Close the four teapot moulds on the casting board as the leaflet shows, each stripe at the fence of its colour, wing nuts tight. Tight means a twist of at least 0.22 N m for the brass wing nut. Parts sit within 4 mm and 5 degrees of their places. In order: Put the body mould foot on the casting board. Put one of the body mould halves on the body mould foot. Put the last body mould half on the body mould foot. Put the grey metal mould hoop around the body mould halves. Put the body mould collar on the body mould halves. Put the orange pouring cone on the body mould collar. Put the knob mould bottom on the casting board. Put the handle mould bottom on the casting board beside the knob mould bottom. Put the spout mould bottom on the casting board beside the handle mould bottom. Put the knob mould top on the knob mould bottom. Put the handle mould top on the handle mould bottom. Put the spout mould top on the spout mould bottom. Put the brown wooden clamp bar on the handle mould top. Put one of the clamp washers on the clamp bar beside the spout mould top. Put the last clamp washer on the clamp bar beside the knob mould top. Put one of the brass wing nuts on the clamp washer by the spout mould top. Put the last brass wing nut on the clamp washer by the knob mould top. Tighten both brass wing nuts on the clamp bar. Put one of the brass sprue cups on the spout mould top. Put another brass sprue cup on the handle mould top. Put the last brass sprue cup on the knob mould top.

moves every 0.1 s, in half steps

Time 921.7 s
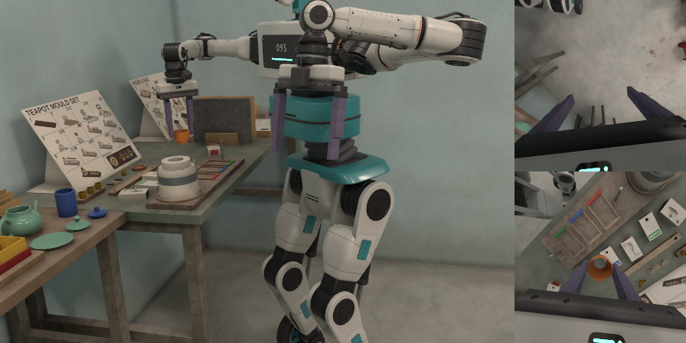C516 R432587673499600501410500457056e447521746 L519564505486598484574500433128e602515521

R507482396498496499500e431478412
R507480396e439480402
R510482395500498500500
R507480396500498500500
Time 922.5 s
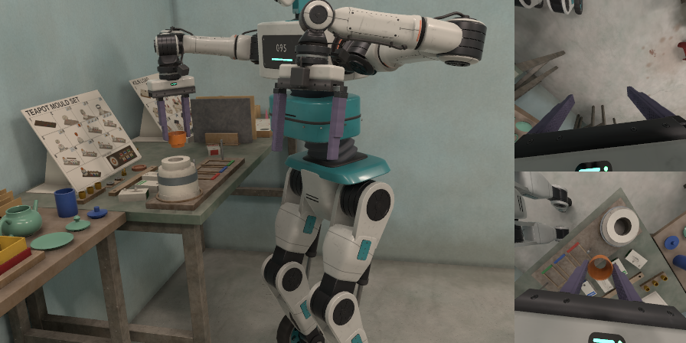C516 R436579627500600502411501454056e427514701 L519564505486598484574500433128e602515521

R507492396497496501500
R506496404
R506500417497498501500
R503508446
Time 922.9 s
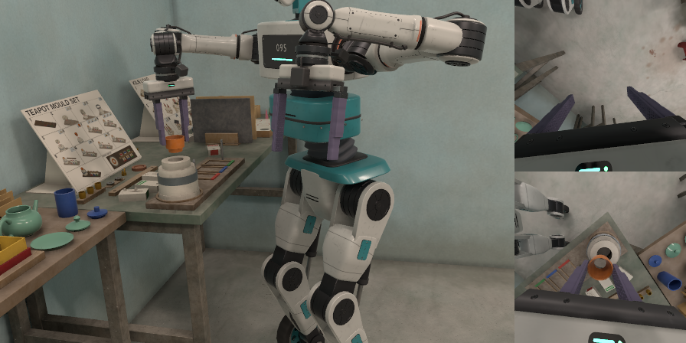C516 R437578606500600501412500452056e428512680 L519564505486598484574500433128e602515521

R501514475
hold
R500504500500498500500
hold
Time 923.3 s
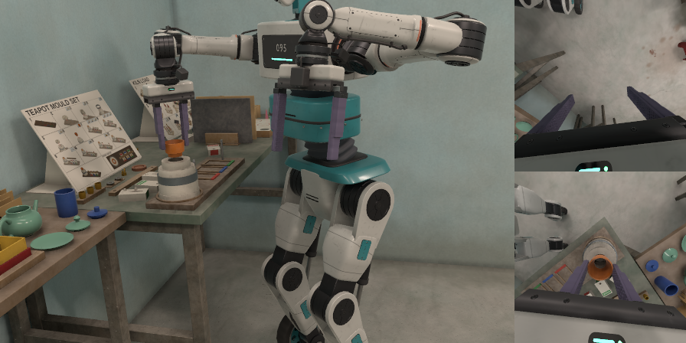C516 R438580603499600501413500451056e428513677 L519564505486598484574500433128e602515521

hold
R499506502
R501512503
R502518501
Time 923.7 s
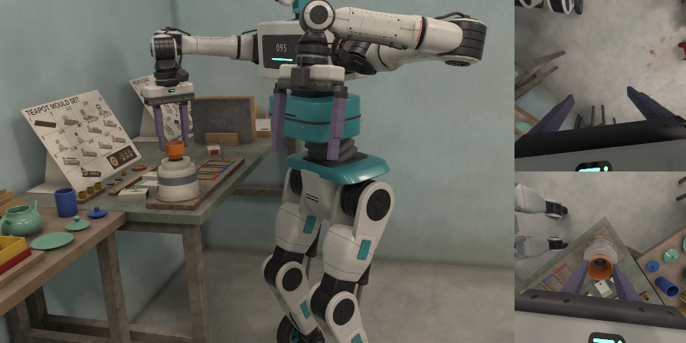C516 R438581603499600501413500451056e428514677 L519564505486598484574500433128e602515521

R500522500
R500520500
R500514500498500499500
R500508500
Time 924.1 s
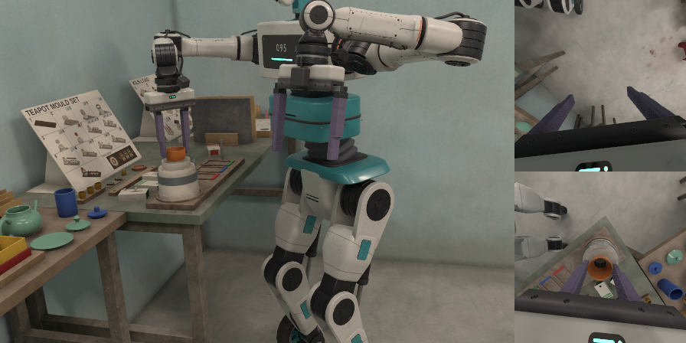C516 R438585603500600500413500451056e428516677 L519564505486598484574500433128e602515521

hold
hold
R500500500500500500514
hold
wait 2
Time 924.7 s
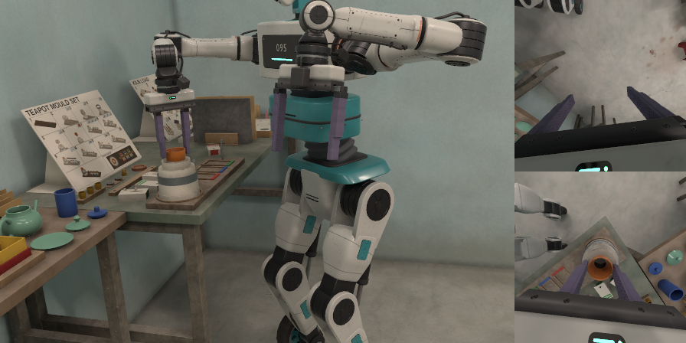C516 R438586603500600500413500451069e428516678 L519564505486598484574500433128e602515521

hold
hold
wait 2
R497490501500502500531
R495476502
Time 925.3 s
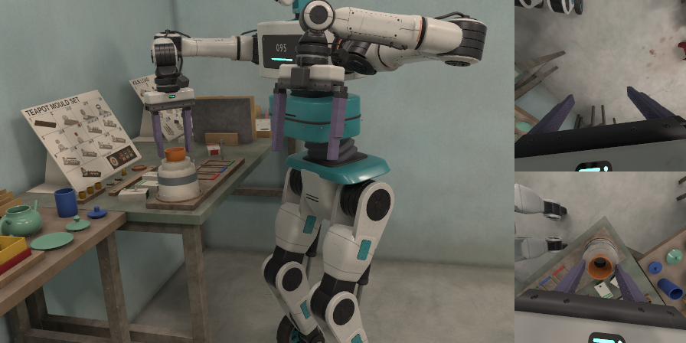C516 R437584603500600500412500452070e428516678 L519564505486598484574500433128e602515521

R483458504500506500500
R467452509500514500500
R439468520500524500500
R415490528500534500500
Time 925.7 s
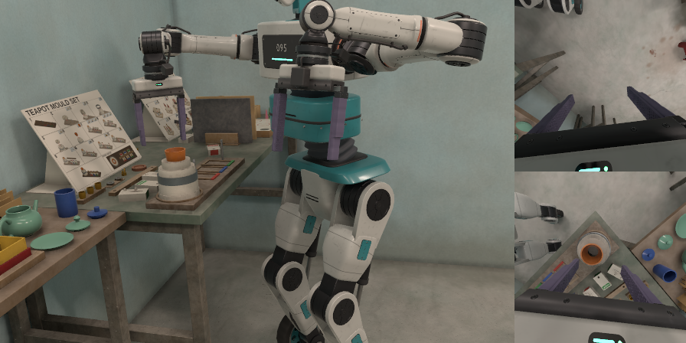C516 R428577606500600500407500464101e428512681 L519564505486598484574500433128e602515521

R405506530500538500500
R408518529500536500500
R422546524500530500500
R442576519500524500500
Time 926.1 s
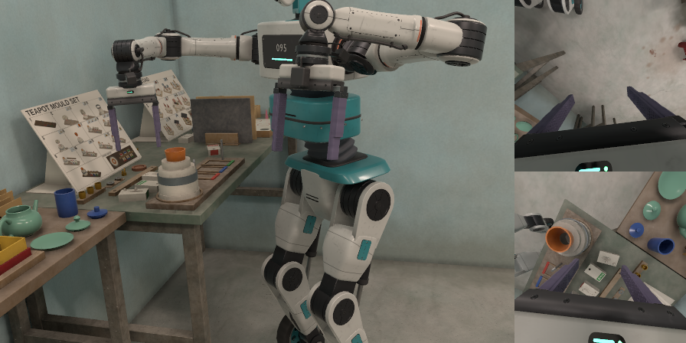C516 R409584612501600500401501488101e427515685 L519564505486598484574500433128e602515521

R454592515501518503500e497536501
R462592511501514503500e499536497
R474584507499510502500e500532496
R486572503497506501500e500532496
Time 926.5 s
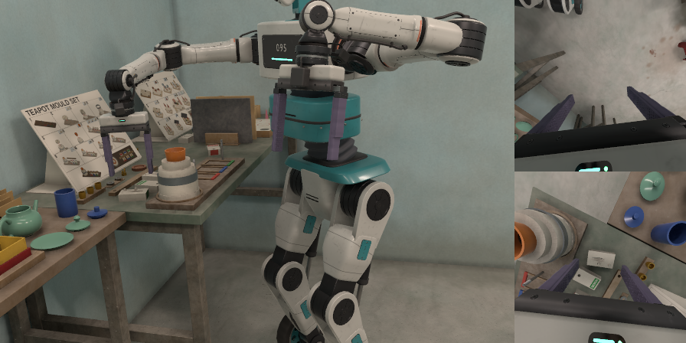C516 R402603615500600501400500498101e426523684 L519564505486598484574500433128e602515521

R495552502
R500532500
R500516500
hold
